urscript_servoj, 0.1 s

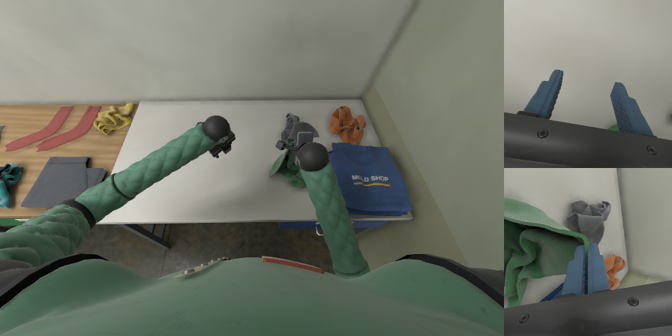R joints -5 12 -17 134 -8 -77 -69, 616 -172 1068, 77 0 -64, 64 0 77, 3. L joints 29 35 -53 120 27 -98 102, 638 124 991, 31 5 -95, 67 -72 18, 58. Torso joints 931. Base. Head 0 58. Camera 128 1 1675, 52 0 -85, 0 -100 0
servoj([-0.0954, 0.2171, -0.2906, 2.3428, -0.1309, -1.3515, -1.1994]) # right
rq_move(249) # right
servoj([0.4981, 0.6142, -0.9177, 2.0881, 0.4792, -1.7102, 1.7801]) # left
rq_move(121) # left
set_torso([0.931])
set_base([0.000, 0.000, 0.0000])
set_head([0.0006, 1.0130])

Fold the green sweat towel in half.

servoj([-0.0549, 0.2032, -0.3003, 2.3532, -0.1274, -1.4158, -1.2070]) # right
rq_move(255) # right
servoj([0.4640, 0.6077, -0.8370, 2.0684, 0.5938, -1.6691, 1.8046]) # left
set_base([0.000, 0.000, -0.0002])
set_head([0.0019, 1.0126])
